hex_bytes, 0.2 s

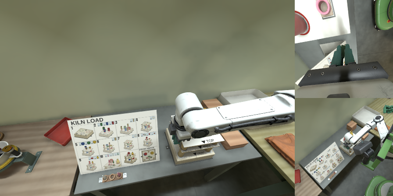R 134 484 250, 0 100 0, 16 0 -99, 12. Base. Camera 1485, 0 67 75, 100 0 0

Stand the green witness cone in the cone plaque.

A3A7B6743800800800E9E800800800
